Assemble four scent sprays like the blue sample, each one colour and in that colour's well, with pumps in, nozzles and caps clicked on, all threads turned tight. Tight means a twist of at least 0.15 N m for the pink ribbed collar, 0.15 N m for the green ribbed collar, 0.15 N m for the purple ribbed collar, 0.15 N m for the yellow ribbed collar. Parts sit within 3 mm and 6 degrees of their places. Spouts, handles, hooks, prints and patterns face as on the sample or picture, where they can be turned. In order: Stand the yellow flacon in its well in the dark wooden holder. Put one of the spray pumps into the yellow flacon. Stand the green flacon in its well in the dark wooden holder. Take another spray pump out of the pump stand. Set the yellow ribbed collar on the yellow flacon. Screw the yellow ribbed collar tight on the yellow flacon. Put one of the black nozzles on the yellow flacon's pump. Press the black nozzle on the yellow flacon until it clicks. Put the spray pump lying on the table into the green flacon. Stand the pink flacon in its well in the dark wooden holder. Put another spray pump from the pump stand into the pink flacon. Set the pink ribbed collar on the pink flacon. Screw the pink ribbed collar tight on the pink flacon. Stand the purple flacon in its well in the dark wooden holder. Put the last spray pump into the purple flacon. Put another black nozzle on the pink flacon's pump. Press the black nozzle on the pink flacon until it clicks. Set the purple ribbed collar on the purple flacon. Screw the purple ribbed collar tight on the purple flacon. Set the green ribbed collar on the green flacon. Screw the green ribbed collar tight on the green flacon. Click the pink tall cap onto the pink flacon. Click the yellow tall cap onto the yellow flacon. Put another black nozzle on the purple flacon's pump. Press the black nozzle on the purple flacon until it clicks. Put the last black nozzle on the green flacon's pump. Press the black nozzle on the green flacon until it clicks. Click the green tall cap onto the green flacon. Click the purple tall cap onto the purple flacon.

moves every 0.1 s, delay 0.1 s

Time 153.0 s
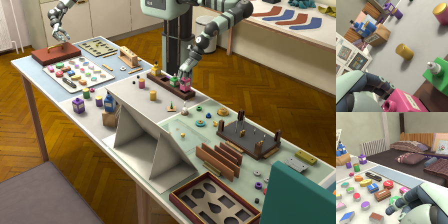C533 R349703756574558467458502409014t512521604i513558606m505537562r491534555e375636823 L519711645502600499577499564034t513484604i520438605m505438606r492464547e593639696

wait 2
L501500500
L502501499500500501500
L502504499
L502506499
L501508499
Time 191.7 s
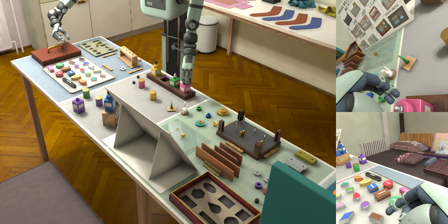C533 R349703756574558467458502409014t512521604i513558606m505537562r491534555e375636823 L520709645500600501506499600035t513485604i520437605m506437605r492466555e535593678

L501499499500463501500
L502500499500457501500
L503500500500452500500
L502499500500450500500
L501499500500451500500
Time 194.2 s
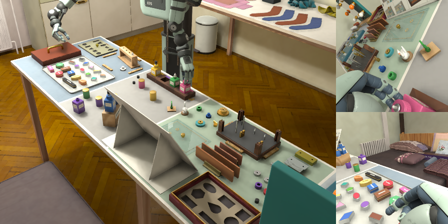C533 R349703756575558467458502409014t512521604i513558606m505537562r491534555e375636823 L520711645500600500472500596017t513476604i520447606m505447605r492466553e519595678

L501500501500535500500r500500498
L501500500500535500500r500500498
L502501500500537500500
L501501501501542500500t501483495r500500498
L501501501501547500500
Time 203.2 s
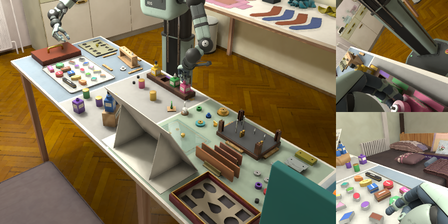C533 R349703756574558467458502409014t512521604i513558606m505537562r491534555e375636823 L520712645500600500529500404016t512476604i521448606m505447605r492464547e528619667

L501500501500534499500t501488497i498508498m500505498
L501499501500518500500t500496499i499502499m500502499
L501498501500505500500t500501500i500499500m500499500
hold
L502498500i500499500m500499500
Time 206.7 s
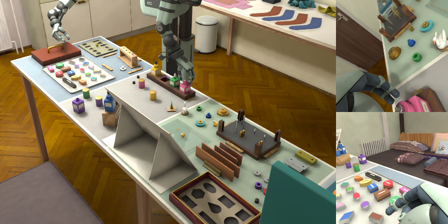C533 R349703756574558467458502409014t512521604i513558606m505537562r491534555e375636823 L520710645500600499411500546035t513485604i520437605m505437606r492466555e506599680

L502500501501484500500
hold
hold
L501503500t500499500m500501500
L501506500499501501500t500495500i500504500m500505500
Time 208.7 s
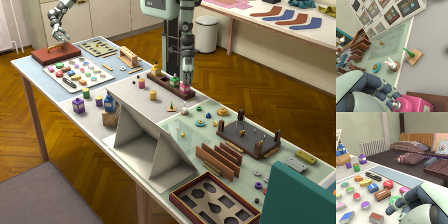C533 R349703756575558467458502409014t512521604i513558606m505537562r491534555e375636823 L520712645500600501503499600016t514476604i520445605m505449605r492466552e526594677

L500501500500539500500t501484495m500508497r500500498
L500500500500545501500r500500498
L500500501501550501500
L500501501500552500500m500507497r500499498
L501501501500552500500
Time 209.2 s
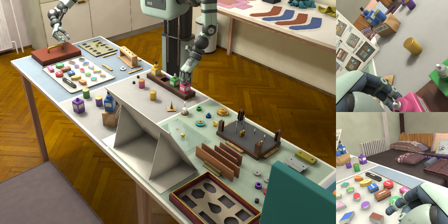C533 R349703756574558467458502409014t512521604i513558606m505537562r491534555e375636823 L520712645499600501573500568016t513476604i520446605m505450605r492466549e545598676

L501500501500552500500
L501500502500552500500
L501500502500552500500r499499499
L501501501500551500500
L501501501501551499500
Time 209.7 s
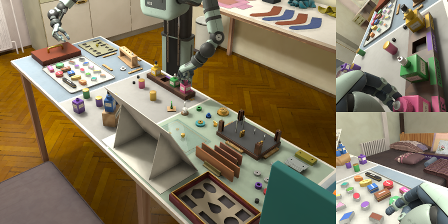C533 R349703756574558467458502409014t512521604i513558606m505537562r491534555e375636823 L520712645500600500597500476016t513476604i520446605m505450605r492465548e542608671

L501500502501551499500
L501500502500551499500
L501500501500549500500
L501501501500543500500
L501500501500533500500t500489497i499506498m500505498
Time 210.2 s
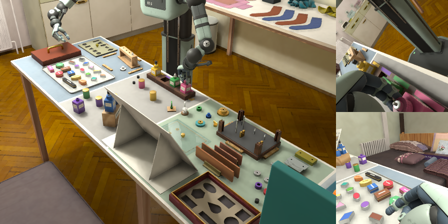C533 R349703756574558467458502409014t512521604i513558606m505537562r491534555e375636823 L520712645500600500535500406016t513476604i520446605m505450605r491464547e530620667

L501500501500518499500t500497500i500501500m500501500
L501499501t500501500i500499500m500499500
L502498501
L502498501t500501500i500499500m500499500
L501497501i500499500m500498500
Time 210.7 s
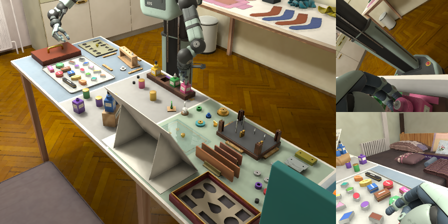C533 R349703756575558467458502409014t512521604i513558606m505537562r491534555e375636823 L520712645501600500504500400019t514478605i520444605m505449605r491464547e522622667

L501495500500496500500t500503500i500496500m500496500
L501496500500483500500t499507500i500493500m500490500r500501503
L501499501500469501500m500490500r501502505
L502500501500460501500t499504500i500497500r501502505
L502500501500455500500r500500505
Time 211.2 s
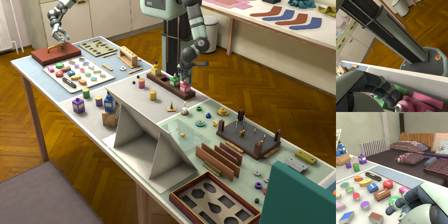C533 R349704756575558467458502409014t512521604i513558606m505537562r491534555e375636823 L520710645501600500529500404032t513483605i520438605m505440605r491466550e528619667

L501500501500453500500
L500500501500453501500r500500503
L501499501499453500500
L501499501500455500500
L501500501500460500500e515482509
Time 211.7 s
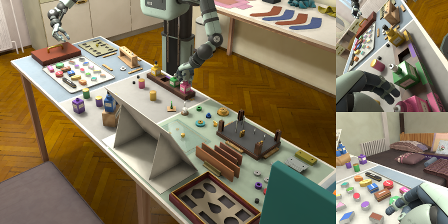C533 R349703756574558467458502409014t512521604i513558606m505537562r491534555e375636823 L520710645500600501593500462035t513485605i520437605m505437605r492466555e540609670

L502500500499469500500
L501499500499484500500
hold
hold
hold
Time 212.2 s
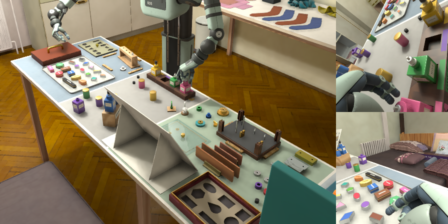C533 R349703756574558467458502409014t512521604i513558606m505537562r491534555e375636823 L520710645500600500600500507035t513485605i520437605m505437605r492467556e545603673

hold
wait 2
L500499501
hold
hold
L501503501500500501500t500498500i500501500m500501500
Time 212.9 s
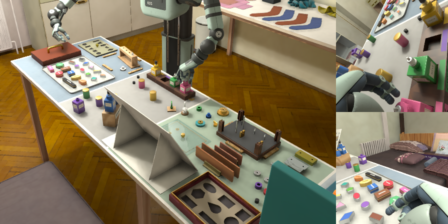C533 R349703756574558467458502409014t512521604i513558606m505537562r491534555e375636823 L520710645500600500600500507035t513485605i520437605m505437605r492467556e545603673

L501506501t500495500i500505500m500504500
L501505500t500494500m500505500
Lt500494500i500505500m500505500
Lt500495500i500506500m500505500
Lt500495500i500505500m500505500
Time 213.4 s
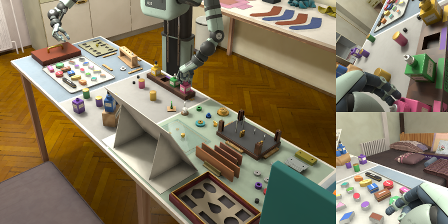C533 R349703756574558467458502409014t512521604i513558606m505537562r491534555e375636823 L520712645500600501600500507025t513479605i520442605m505442605r492467556e545604672

Lt500495500i500506500m500505500
Lt500500499m500500499
Lt500490497i499504498m500504498r500500499
Lt502481493i498507497m500508496r500500498
L501500501500502500500t502481494m500508497r500500497
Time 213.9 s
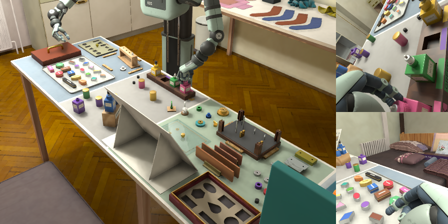C533 R349703756574558467458502409014t512521604i513558606m505537562r491534555e375636823 L520712645500600501600500507019t513477605i521447606m505445605r492467555e545604672

L501500501500511500500
L500499500500520500500t501484495i499507498r500500498
L500500500500515500500r500500498
Li499508498r500500498
hold
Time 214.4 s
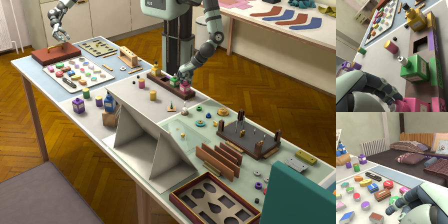C533 R349703756574558467458502409014t512521604i513558606m505537562r491534555e375636823 L519712645500600500599500487016t514475604i520447605m505445605r492466552e543607671

Lt499482494i498509497m499509497r500500498
L501500501500504500500t500479492i498510496m499511496r500500498
L501500501500520500500t500477491i498511496r500500498
L501499500500533501500t499481493i499509497m500509496r500499498
L500499500500525501500t498483495i499508498m501508497
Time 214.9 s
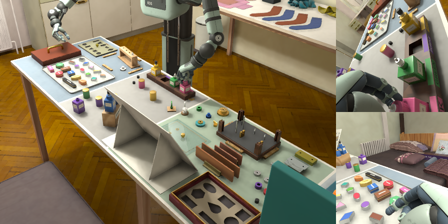C533 R349703756574558467458502409014t512521604i513558606m505537562r491534555e375636823 L520712645500600500596500474016t515475604i520448605m504446605r492466549e542609670

L500500500500509500500
Lt497481493i498509497r500499499
Lt497478491i498511496m500509496
L501500501t497477491r500499499
L501500501500503500500m500510496
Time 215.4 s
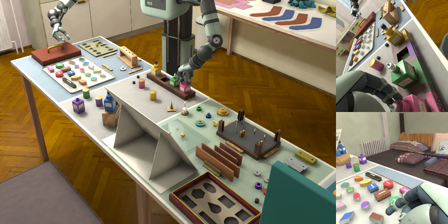C533 R349703756574558467458502409014t512521604i513558606m505537562r491534555e375636823 L520712645499600501588501453016t515475604i520447605m505446605r492465547e540612669

L501500501500513500500
L501500501500520500500
L501500501500514500500
hold
hold
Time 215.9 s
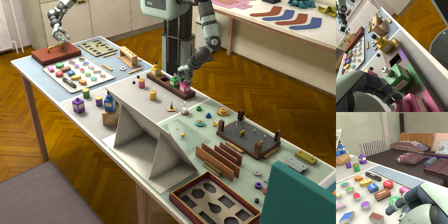C533 R349703756574558467458502409014t512521604i513558606m505537562r491534555e375636823 L520712645500600501577501437016t515475604i520447605m505446605r492464547e538614668

L500499501500508500500
L500499501500513500500t496477491m500509496
L500500501500509500500
hold
L501499501
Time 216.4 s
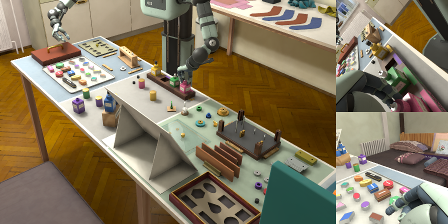C533 R349703756574558467458502409014t512521604i513558606m505537562r491534555e375636823 L520712645500600501569501428016t515475604i520446605m505447605r492464547e536616668

Lt494477491
Lt496483494i499509497m500506497
Lt498494498i500503499m500502499
L501498501t500501500i500499500m500499500
hold
Lt499501500m500499500
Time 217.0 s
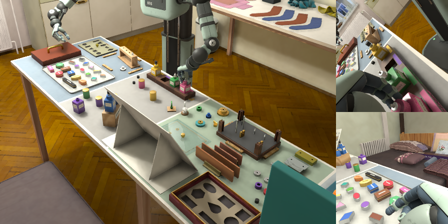C533 R349703756574558467458502409014t512521604i513558606m505537562r491534555e375636823 L520712645500600501569501428018t516476604i520445605m505446605r492464547e536616668

Li500499500m500499500
Lt499502500i500497500m500497500
Lt499506500i500493500m500492500r500501503
Lt498508500i500493500m500491500r500501504
Lt498506500m500494500r500500505
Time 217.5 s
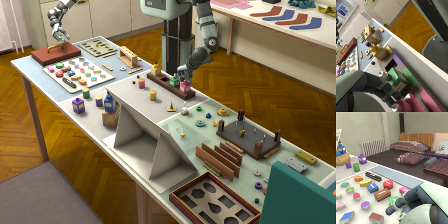C533 R349703756574558467458502409014t512521604i513558606m505537562r491534555e375636823 L520712645500600501569501427025t515480605i520442606m505442605r492465547e536616668

Lt498503500r500501505
L501500501t499495500i500504500m500502501r500501505
Lt499493500i500506500m500504501
L501501502i500506500m500505500
Lt500495500i500506500m500506500
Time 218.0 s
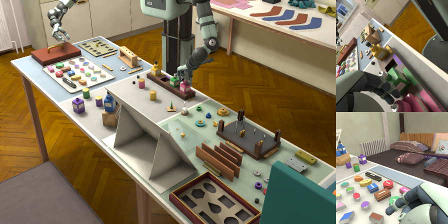C533 R349703756574558467458502409014t512521604i513558606m505537562r491534555e375636823 L520712645500600501569501427030t513481605i520440606m505438606r492466555e536616668

Lt500496500i500506500m500506500
Lt500501500i500506500m500505500
Lt500501500i500502500m500506500
Lm500506500
Lm500506500
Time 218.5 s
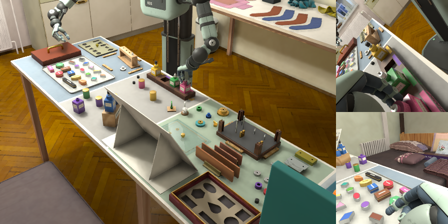C533 R349703756574558467458502409014t512521604i513558606m505537562r491534555e375636823 L520712645500600501569501427021t513480605i521447606m505446606r492466555e536616668

Lt500490498i499506498m500503498
Lt501478493i498512496m500507495r500500498
L501500500499503499500t503468487i497516494m500512492
L501500500500513499500t503472489i498513495m499512494r500500497
L501499501500520500500t502479493i498510497m499510496
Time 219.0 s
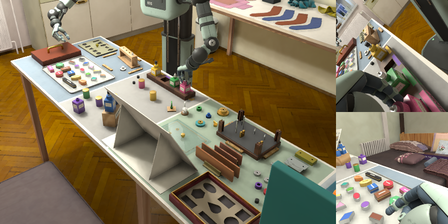C533 R349703756574558467458502409014t512521604i513558606m505537562r491534555e375636823 L520712645500600500567500426016t513477604i520450605m505448605r492466554e535616668

L501499501500514500500r500500498
L501499501500505500500t500478492i497511496m500511495r500500498
Lt499475490i497514494m500512494r500500498
Lt499473489i497515494m500513494r500500498
L501500500500502500500t499471488i498516494r500500498
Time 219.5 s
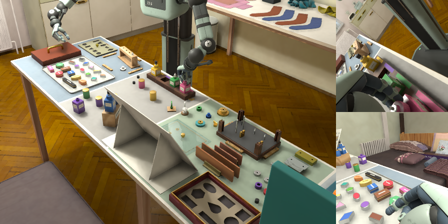C533 R349703756574558467458502409014t512521604i513558606m505537562r491534555e375636823 L520712645501600501552500415015t515477604i520449605m504448605r492466551e533618667

L500500500500511500500i498515494r500499498
L500500501500517500500
L500500501500512500500t498472488m501514493r500499499
hold
Lt495472488m501513494r500499499
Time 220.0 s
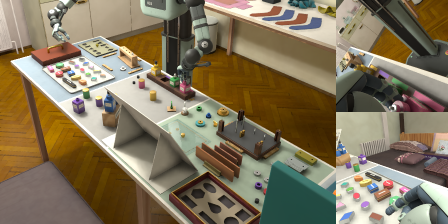C533 R349703756574558467458502409014t512521604i513558606m505537562r491534555e375636823 L520712645501600501537500407014t518476604i520449605m504449605r492465548e530620667

hold
L502499501500502500500t493472488
L501499501500507500500
L501500500500510500500
L501500500500508500500t492472487
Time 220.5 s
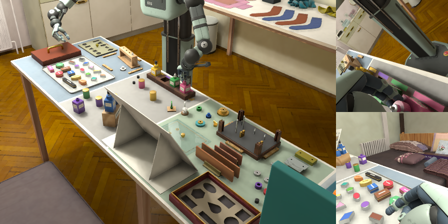C533 R349703756574558467458502409014t512521604i513558606m505537562r491534555e375636823 L520712645501600501533501405015t518476604i520449605m505449605r492464547e529620667

hold
hold
L502499501499500500500t497479493i498512496m500509496
Lt499494499i500503499m500503499
L501498501t501500500i500499500m500499500
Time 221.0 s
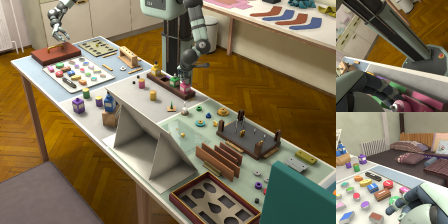C533 R349703756574558467458502409014t512521604i513558606m505537562r491534555e375636823 L520712645500600501527500404016t514477604i520448606m505448605r492464547e528621667

Lt501500500
L501499501t500500499i499499500m500499500
Lt499500500m500499500
Lt499503500i500497500m500496500
L501499501t498506500i500492499m500491499r500501503
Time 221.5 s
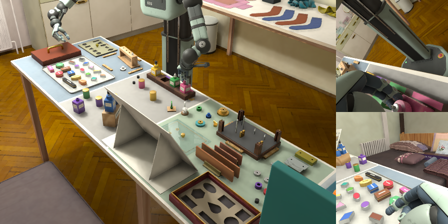C533 R349703756574558467458502409014t512521604i513558606m505537562r491534555e375636823 L520712645501600500526500404020t515479604i520446606m505447606r492464547e527620667

L501493501t498508499i500490499m500489499r500502505
L501485501t498505500m500493500r500502505
L501476501t499501500i500497500r500501505
L501469501
L501473501
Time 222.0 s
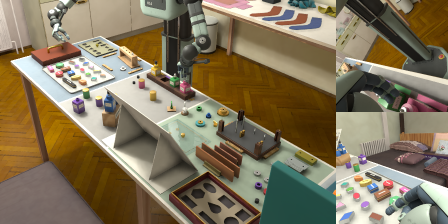C533 R349703756574558467458502409014t512521604i513558606m505537562r491534555e375636823 L520706645501600500526500403038t513486604i520436605m505436605r492466553e527616668

L501482501r500500501
L502491501r500500501
hold
hold
hold
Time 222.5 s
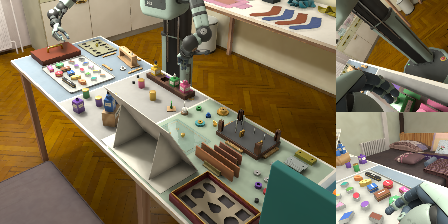C533 R349703756575558467458502409014t512521604i513558606m505537562r491534555e375636823 L520697645501600500526500404036t513485604i520437605m505436605r492466555e529610670

B501502500
B503508500
B507517500
B510526499
B513535499
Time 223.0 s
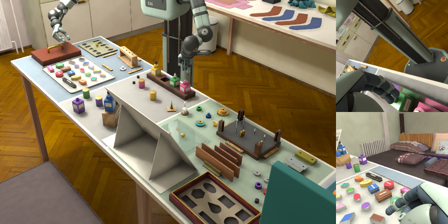C533 R350704754575558467458502409014t512521604i513558606m505537562r491534555e377636820 L521697643501600500526499403036t513485604i520437605m505436605r492466555e531610666

B516542500
B519548500
B521553499
B523558499
B524561499
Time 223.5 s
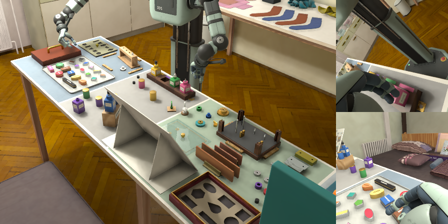C533 R365703732574558467458502409014t512521604i513558606m505537562r491534555e392636799 L536697621501600500526500403036t513485604i520437605m505436605r492466555e545610645

B525562499
B525563499
B524562499
B523560499
B522557499
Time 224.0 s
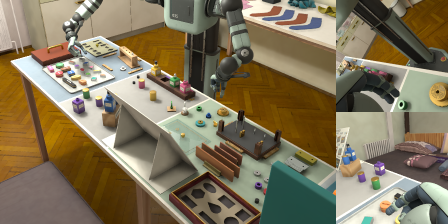C533 R386703702574558467458502409014t512521604i513558606m505537562r491534555e413636769 L556697589501600500526500403036t513485604i520437605m505436605r492466555e565610614

L500499502 B521553500
B518546500
B516540499
B513533499
B509524500
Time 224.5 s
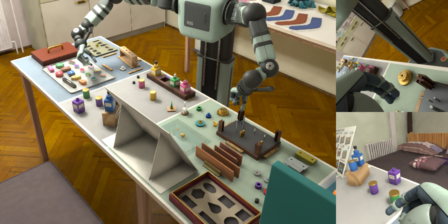C533 R402703677574558467457502410014t512521604i513558606m505537562r491534555e429636744 L572698564500600500525500403036t513485604i520437605m505436605r492466555e581610589

B506516500
hold
hold
hold
hold
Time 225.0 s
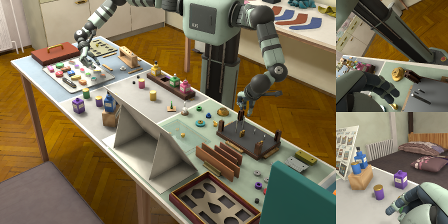C533 R407703670574558467457502410014t512521604i513558606m505537562r491534555e434636738 L577697558500600500525500403036t513485604i520437605m505436605r492466555e586609583

hold
hold
hold
Rt500495501i500507501m499500506
Rt500484502i500518501m498508525
